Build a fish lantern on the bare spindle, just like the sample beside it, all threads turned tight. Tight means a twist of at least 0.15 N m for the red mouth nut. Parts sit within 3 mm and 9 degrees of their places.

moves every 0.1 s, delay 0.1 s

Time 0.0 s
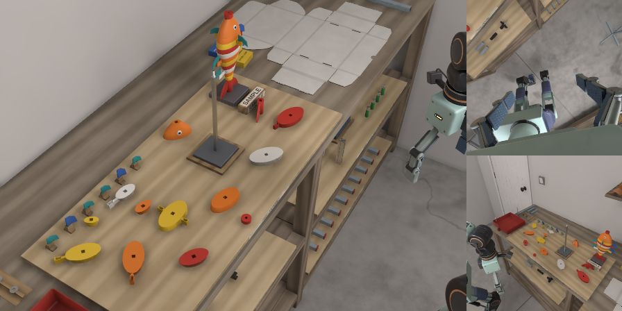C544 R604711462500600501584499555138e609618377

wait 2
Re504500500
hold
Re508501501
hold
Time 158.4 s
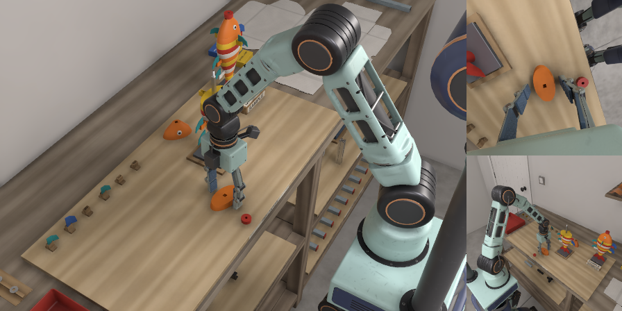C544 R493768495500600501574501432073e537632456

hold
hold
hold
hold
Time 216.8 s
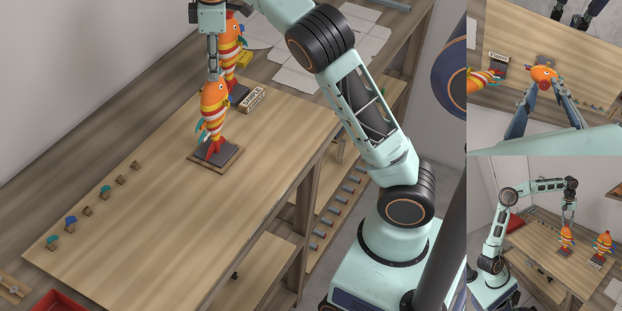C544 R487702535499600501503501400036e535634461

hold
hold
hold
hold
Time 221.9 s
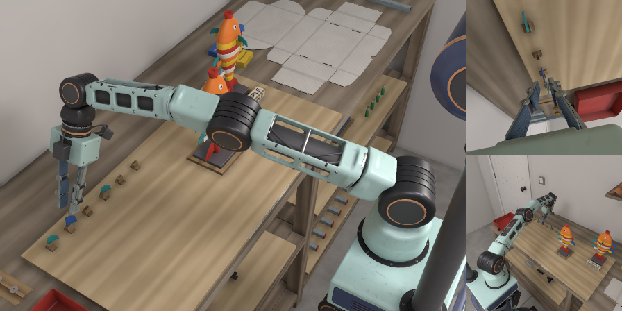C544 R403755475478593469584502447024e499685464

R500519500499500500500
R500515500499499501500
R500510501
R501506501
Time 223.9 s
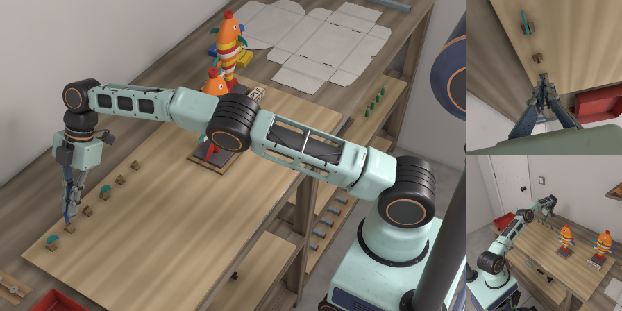C544 R403755475478592467585502447002e500683465

R516475518500500499500
R522477526
R528479533
R531481536500500499500e515475508
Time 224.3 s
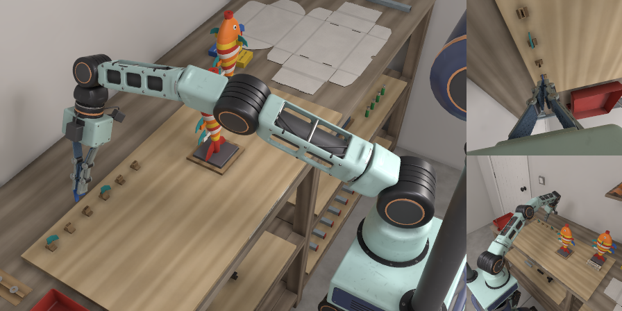C544 R411746484478592467585501447002e503675467

R533481538501500499500
R532482537
R532483538501500499500
R533482539
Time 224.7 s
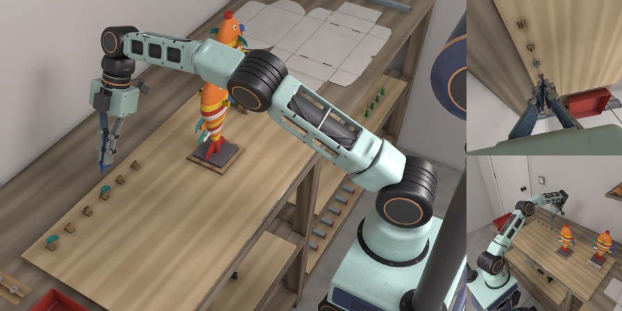C544 R425738500479592468585501447002e510664471

R532482537501500499500
R532482538
R532483537
R533482539501500499500
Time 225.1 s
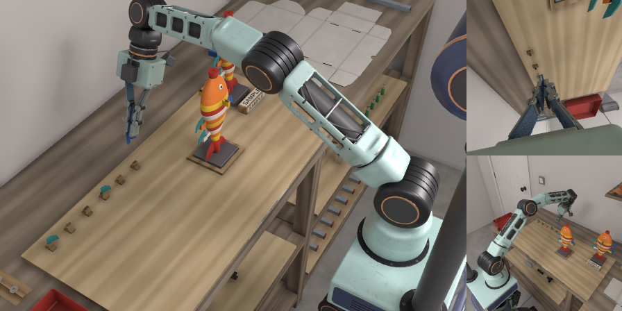C544 R441729518479593469585501447002e519658479

R532482538
R531482537
R532482539500500499500
R533482539
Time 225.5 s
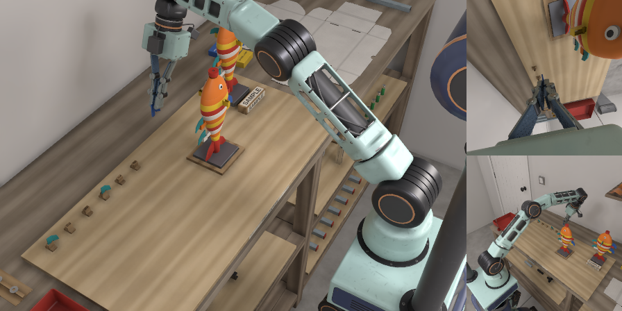C544 R456721535480593470584501447002e525657488

R532483537501500499500
R534484534
R537487529
R540492520
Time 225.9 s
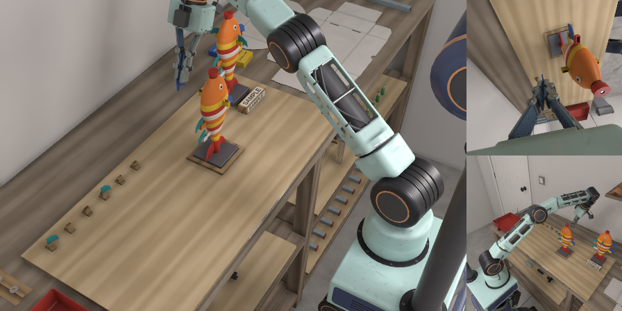C544 R469715548481594471584501446002e530660495

R545497511501500499500
R546501503e515471483
R544503499
R534504497501499499500
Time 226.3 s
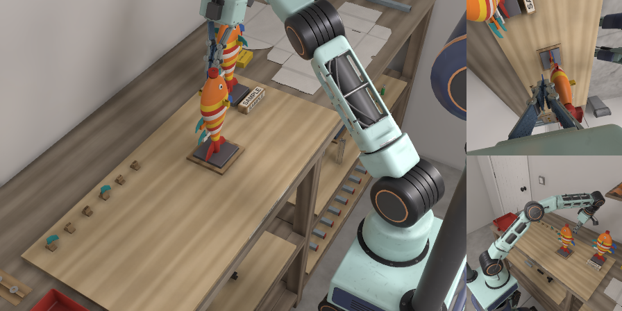C544 R490714552481594472584501446002e539648491

R524504498
R513502498
R505501500
R501500500
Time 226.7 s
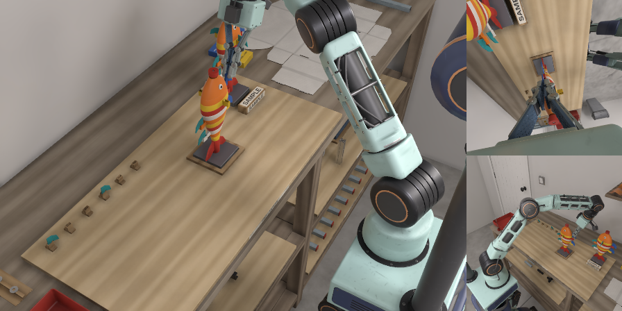C544 R497715551482594472585501447002e542644489

hold
hold
R500501500
R500502500
R500504500501501500500
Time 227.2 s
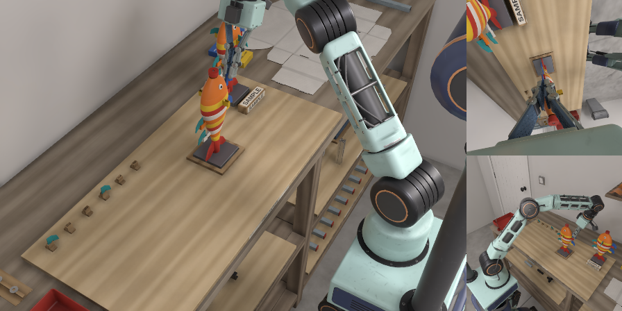C544 R497715551482594472585501447002e542644489

R500506500
R500507500
R500508500
R499508500
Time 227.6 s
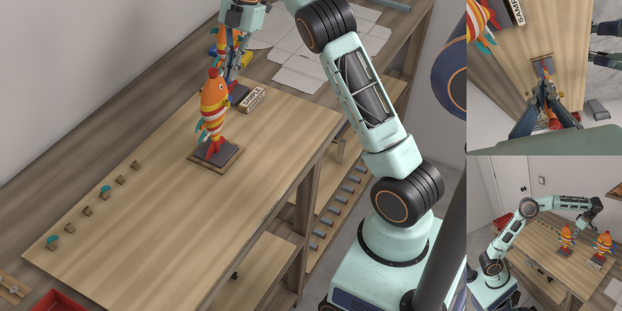C544 R497718551482595473584501446002e542644488

R499507500
R499505500
R500503499500500500514
hold
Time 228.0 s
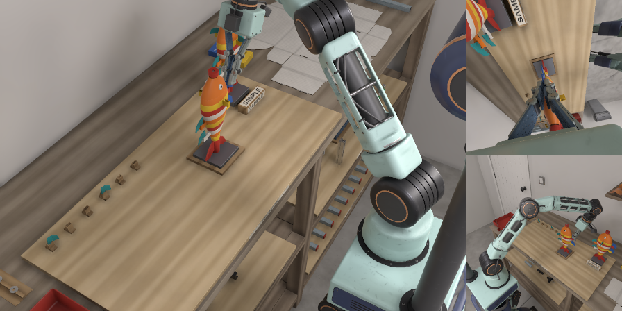C544 R497721551482595473584501446005e541644488

R500500500
hold
hold
hold
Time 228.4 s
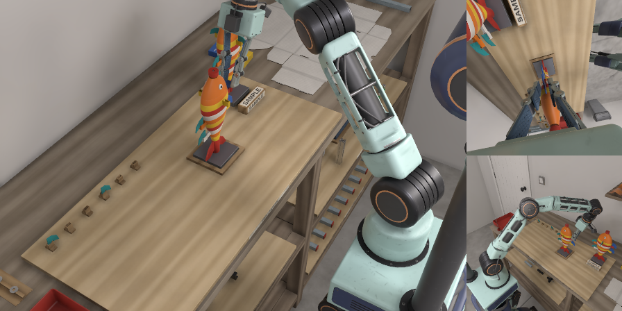C544 R497721551482595473584501446020e541644488

hold
hold
hold
R500495500
R501490499
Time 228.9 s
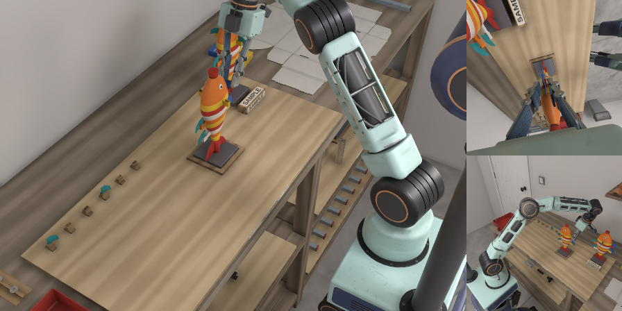C544 R497721551482595473584501446020e541644488

R505485495501498500500
R510483489502496499500
R518485480503493498500
R526491473504490497500
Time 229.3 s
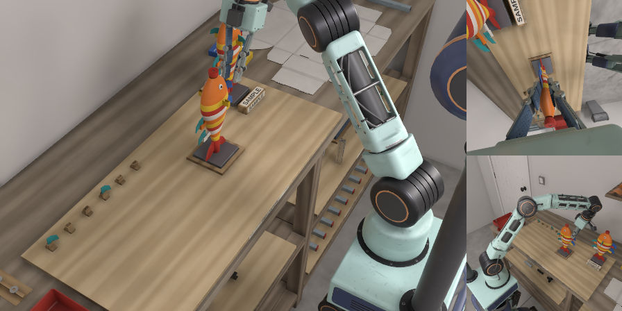C544 R500714548484595474586501450020e544638482

R532498466505487497500
R534503463506486497500
R534506464506486497500
R529506469505488498500
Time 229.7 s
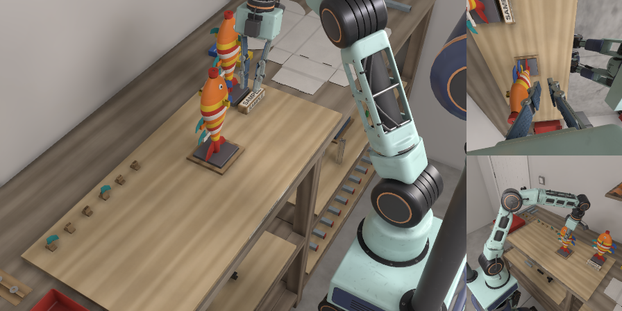C544 R513714533492598480594501467020e555626466

R521505478503491498500
R513503487502494498500
R506502494
hold
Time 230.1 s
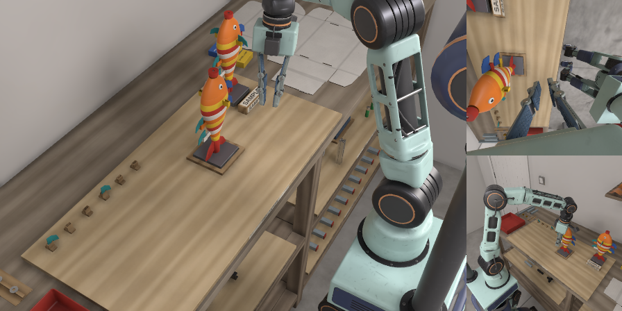C544 R521716524496599484598501479020e562622459

R500500500
hold
hold
B500503500
B500509500
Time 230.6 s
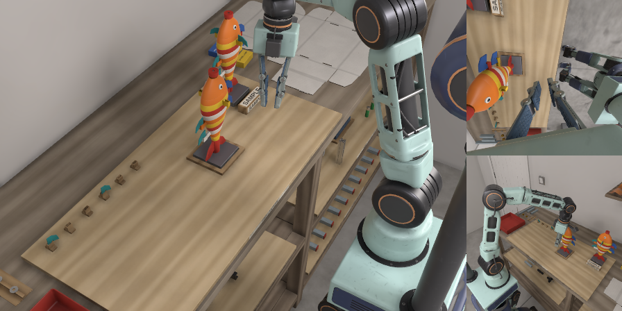C544 R522716524496599484598500479020e562622459

B501516499
B501521499
B501526499
B501530499
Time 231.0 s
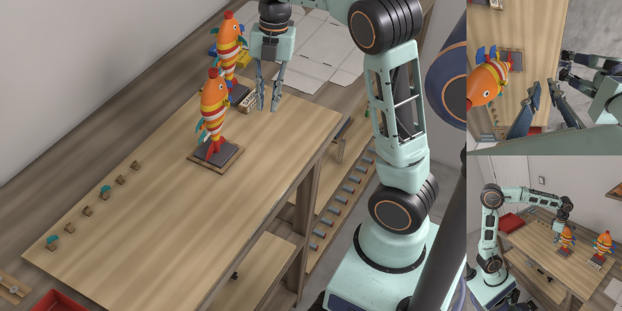C544 R518716518496599484598500478020e557623452

B501533499
B501534499
B501536498
B501535498
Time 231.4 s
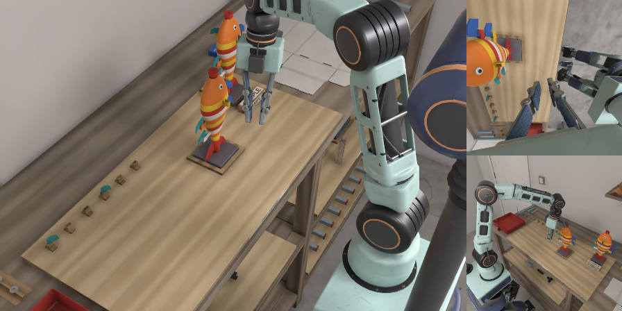C544 R510716506496599484598500478020e549623440

B501532499
B501528499
B501525499
B501520499
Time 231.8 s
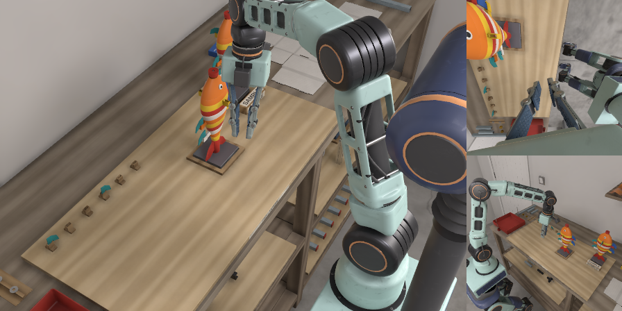C544 R503716495496599484597500478020e542623429

B501514499
B500507500
hold
hold
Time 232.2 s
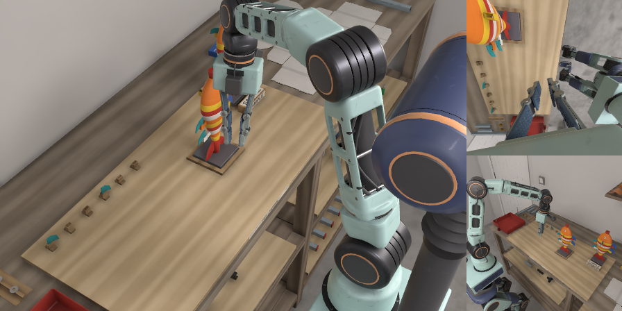C544 R500716491496599484597500477020e540623426

hold
hold
hold
R495503500500501500494
R488506501
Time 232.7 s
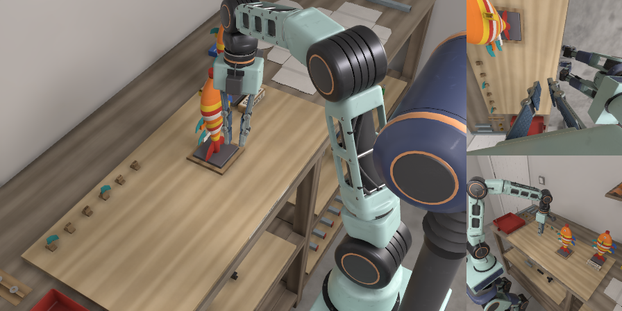C544 R500716491496599484597500477020e540623426

R477511502501502500500
R468515503502504500500
R460520503502505500500
R454522504502506500500
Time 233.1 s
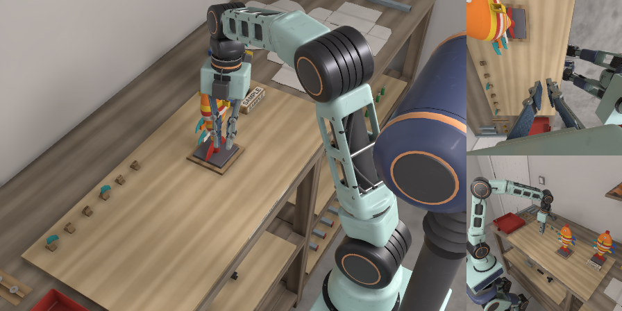C544 R491720492496599485597500474014e535625428

R452523504503506500500
R453522504503505500500
R454522504503505500500
R453523504503506500500
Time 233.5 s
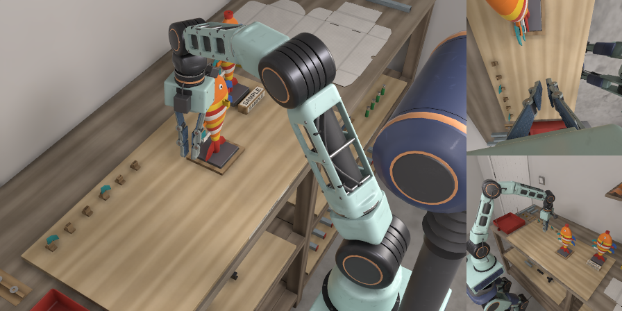C544 R469731494496599489594500465014e518634434

R454522504503506500500
R453523504502506500500
R454522504502505500500
R453523504503505500500
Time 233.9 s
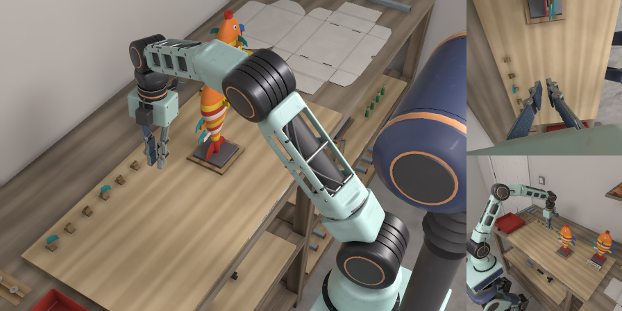C544 R449741496496600493590500457014e504646438

R453522504503506500500
R455522504503506500500
R458520504502505501500
R464517503502504501500
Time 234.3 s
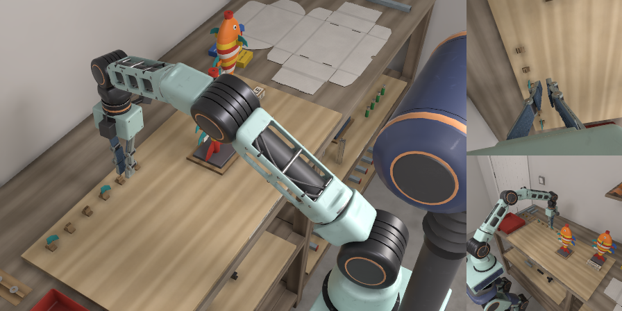C544 R429751498497600497587501450014e491662442

R475512503502503501500
R484508502501502500500
R492503502
hold
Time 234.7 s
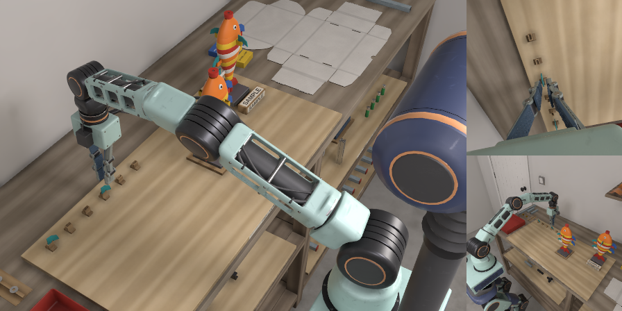C544 R419755499497600498585501447014e487672445

hold
hold
R500503500
R500506500
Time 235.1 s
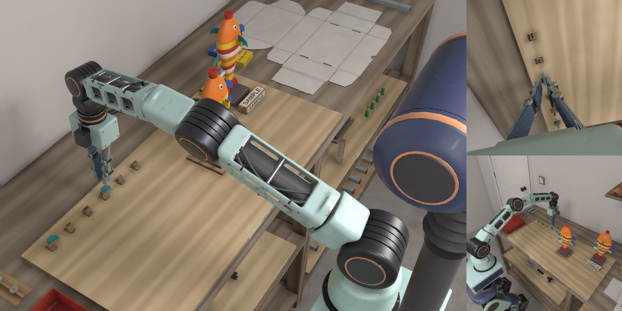C544 R419755499497600498585502447014e487672445

R500510500500499499500
R500512500
R500513501
R500511501500499500500
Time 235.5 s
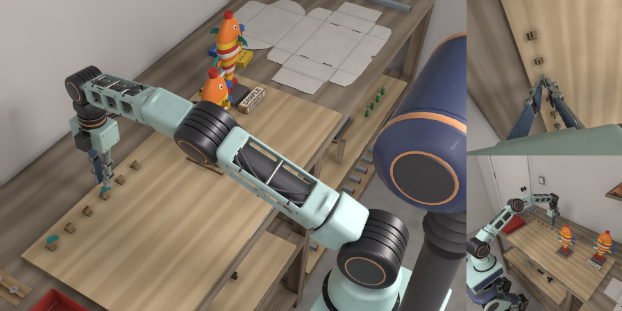C544 R418759499498600498585501447014e487674445

R500507500
R500504500
R500502500
hold
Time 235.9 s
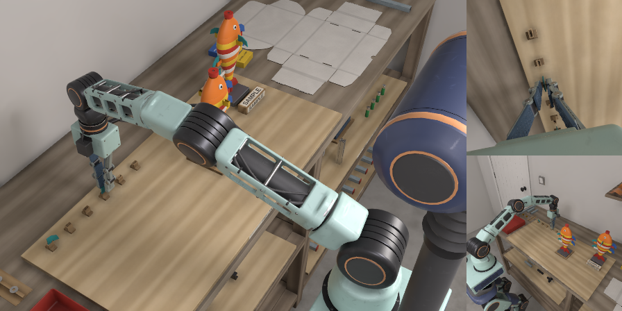C544 R419763499498600498586501448014e486675445

R500500500500500500486
hold
hold
hold
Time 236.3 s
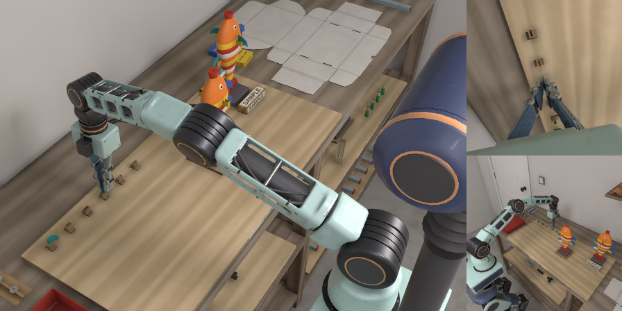C544 R418763499498600498586501448002e486675445

hold
hold
hold
R500498500
R500495500
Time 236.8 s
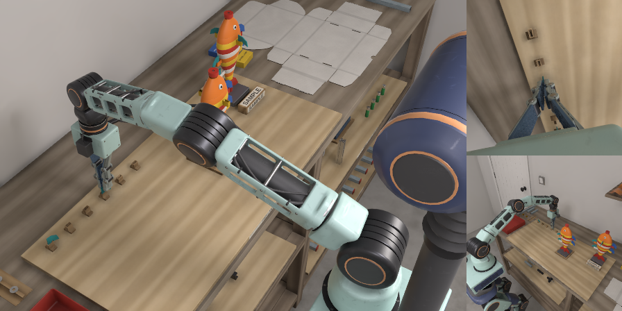C544 R418763499498600498586501448002e486675445

R500490500
R500484500
R502478502500499500500
R505475504500496500500
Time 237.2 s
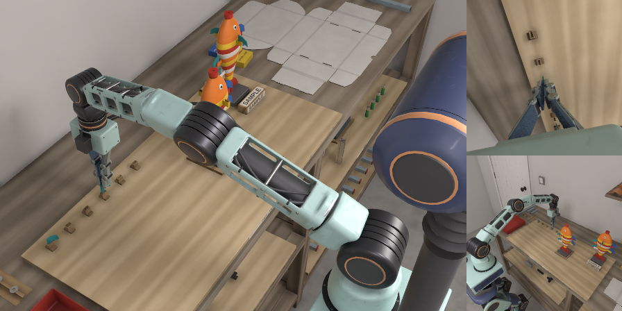C544 R418757499498600498586501448002e487673445

R510475507500492500500
R515477511500489500500
R521480515500485499500
R524482517500482499500
